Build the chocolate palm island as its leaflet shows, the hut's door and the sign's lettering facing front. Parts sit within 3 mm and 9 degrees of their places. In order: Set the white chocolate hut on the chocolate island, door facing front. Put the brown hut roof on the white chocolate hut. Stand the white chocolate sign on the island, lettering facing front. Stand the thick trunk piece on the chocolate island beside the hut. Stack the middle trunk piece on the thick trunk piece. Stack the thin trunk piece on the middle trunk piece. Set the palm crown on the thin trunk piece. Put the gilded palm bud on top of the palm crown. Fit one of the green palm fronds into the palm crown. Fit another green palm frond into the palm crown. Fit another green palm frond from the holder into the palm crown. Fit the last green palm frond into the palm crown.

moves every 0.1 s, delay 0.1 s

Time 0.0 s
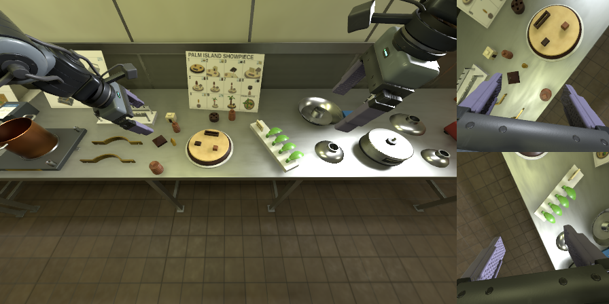C556 R559553314488598519525485596094e598499232 L432583339519590540540530413094e379528250

hold
B502502500
B506507500
B511515500
B517523499
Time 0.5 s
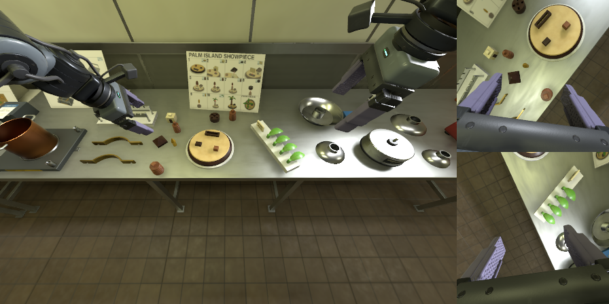C556 R557559319488598518523485596094e599505237 L430589342519590540542530414094e379534250

B523530499
B528535499
B532540499
B535545499
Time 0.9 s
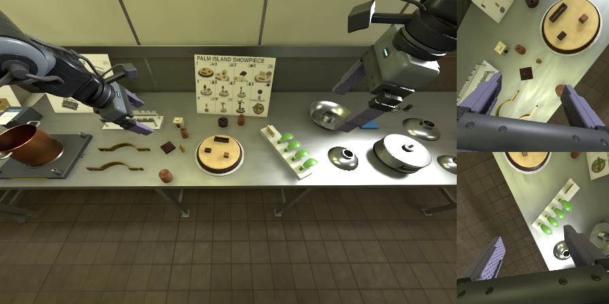C555 R558554318488598518522485596094e603500236 L431584341518590541542530414094e382529248

B538549499
B540552499
B542553499
B542554499
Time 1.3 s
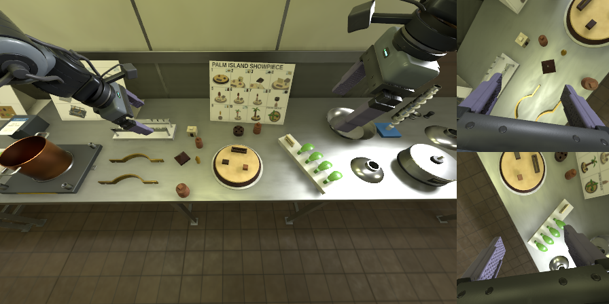C557 R556554314488598519525485596094e599500230 L429584339519590540540530413094e379529247

B542553498
B540552498
B538550499
B536546499
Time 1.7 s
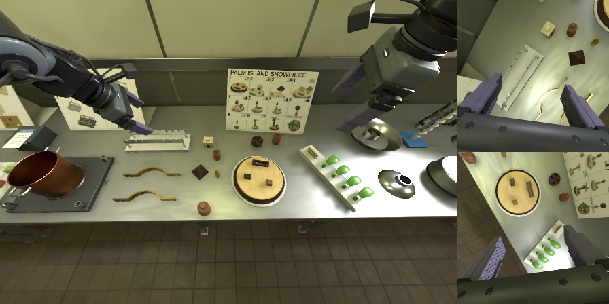C556 R557557318488598518524485596094e601502234 L431586343519590540540530414094e381532250

B533541499
B529536499
B524531499
B518524500
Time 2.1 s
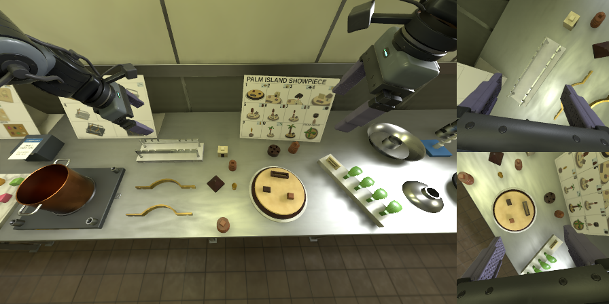C556 R559557318488598518524485596094e602502235 L432586342519590540541530414094e382532250

B513517500
B507510500
hold
hold
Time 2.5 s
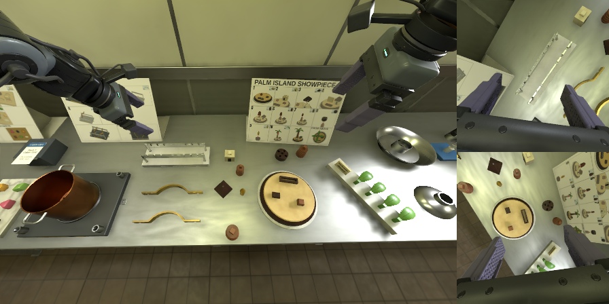C556 R559558317488598518523485596094e600503236 L432587341519590540541530414094e380533250

hold
hold
hold
hold
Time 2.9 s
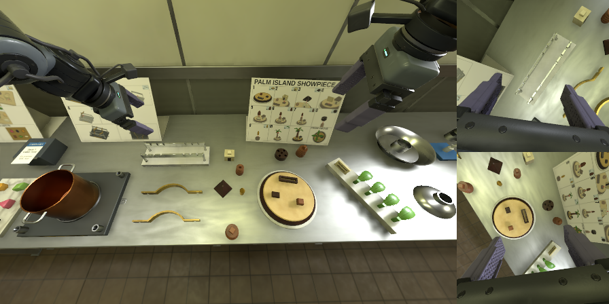C556 R559558317488598518523485596094e600503236 L432587341519590540541530414094e380533250

R496506503500500500466
R490514506499499501500
R484523510499498502500
R479530513499497502500
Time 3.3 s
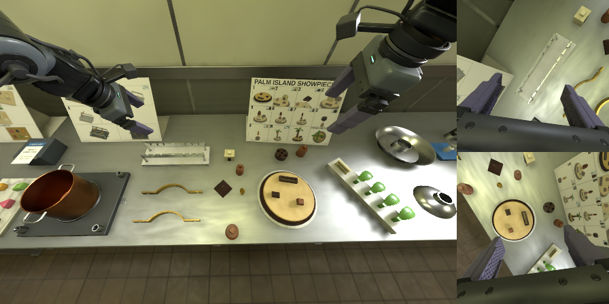C556 R556562319487598517522486596094e600504239 L432587341519590540541530414094e380533250

R476535516499497502500e501518529
R473538518499497503500e499521532
R473539518499497503500
R473539518499497503500
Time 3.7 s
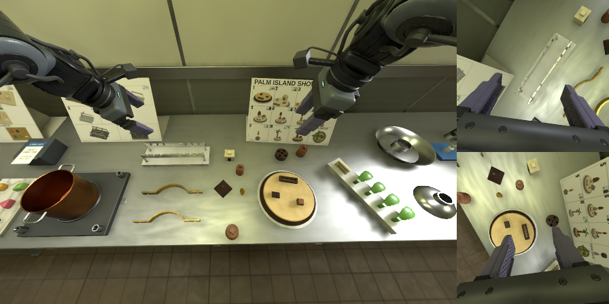C556 R545578326483598514518489598060e600511250 L432587341519590540541530414094e380533250

R473539518498497503500
R473539518498497503500
R473539518499497503500
R472540517499497503500
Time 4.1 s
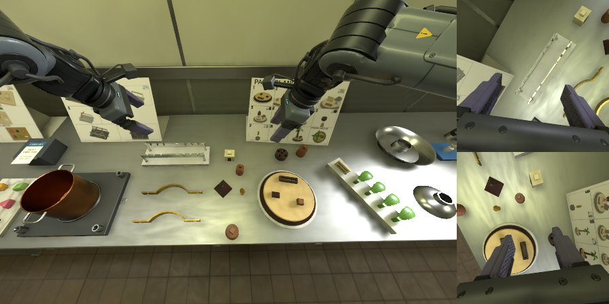C556 R533595334479597510514492599060e594519263 L432587341519590540541530414094e380533250

R472539518499497502500
R473539518499497502500
R473539518499497503500
R473540518498497503500
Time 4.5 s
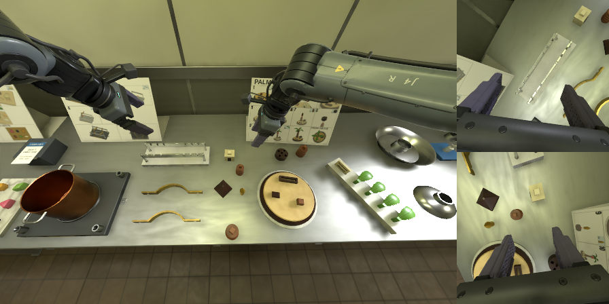C556 R521613341475597507510495599060e585529274 L432587341519590540541530414094e380533250

R473540518498497502500
R474539517499497502500
R478536514499498502500
R482532511499498502500
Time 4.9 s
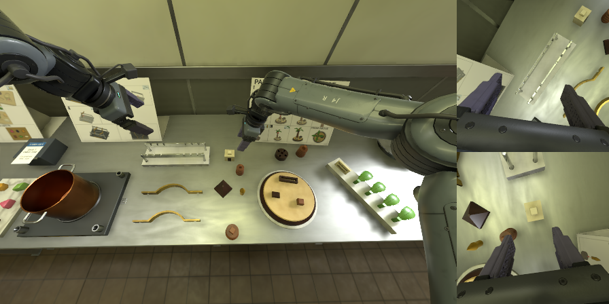C556 R509630349472596503505499600060e572541283 L432587341519590540541530414094e380533250

R487523507500498502500
R493515504500499501500
R497507502
hold
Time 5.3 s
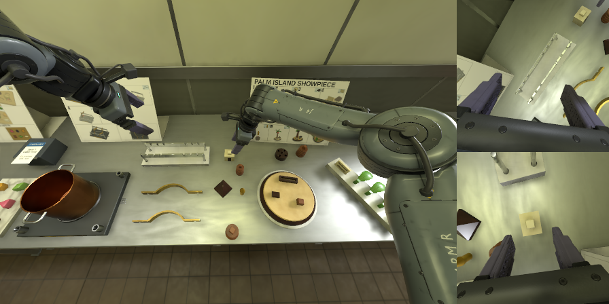C556 R505639351470595501503500600060e565550287 L432587341519590540541530414094e380533250

R500500500
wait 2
R496507500
R491515499
R489522498
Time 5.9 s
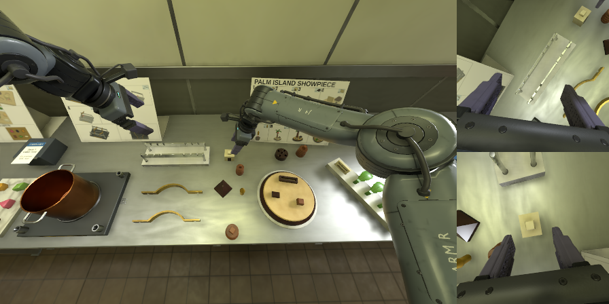C556 R504641351470595501503500600060e564551287 L432587341519590540541530414094e380533250

R490523499
R493519500
R496513501
R498507501
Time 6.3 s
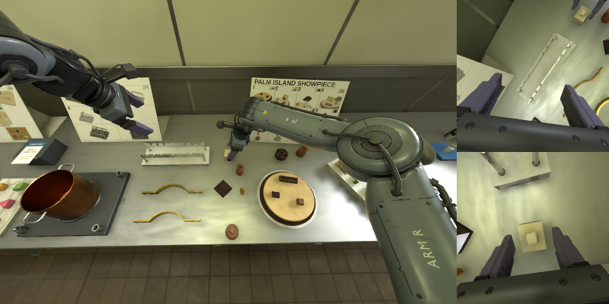C556 R500650351470595501503500600060e561557288 L432587341519590540541530414094e380533250

hold
hold
R500500500500500500474
hold
hold
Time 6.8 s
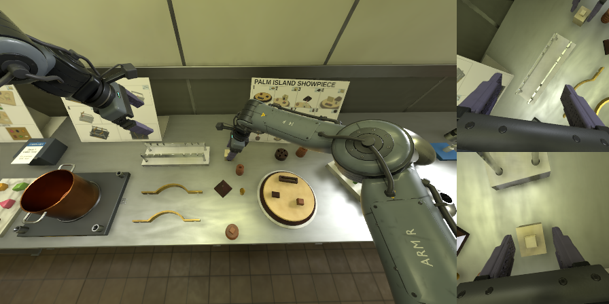C556 R499652351470595501503500600060e560558289 L432587341519590540541530414094e380533250

hold
hold
hold
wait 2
R500494500500502500500
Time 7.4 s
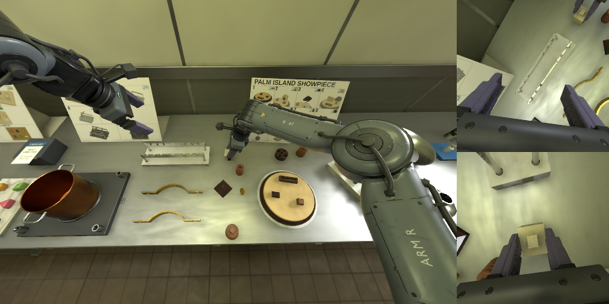C556 R499652351470595501503500600039e560558289 L432587341519590540541530414094e380533250

R500489500500504500500
R501486501500509500500
R501485501500514500500
R501484500500516500500
